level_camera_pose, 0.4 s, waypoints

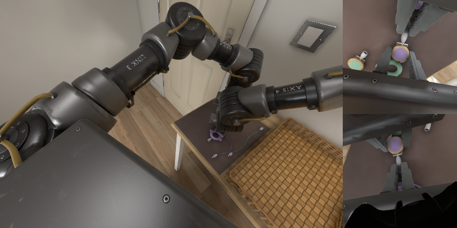R 230 505 338, 23 83 51, 91 0 -40, 9. L 252 508 389, 0 100 0, -91 0 40, 33. Base. Camera 533, 0 79 61, 100 0 0
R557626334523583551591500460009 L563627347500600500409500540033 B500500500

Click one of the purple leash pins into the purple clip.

R558626335524582552591500459000 L563627346500600499409500540022
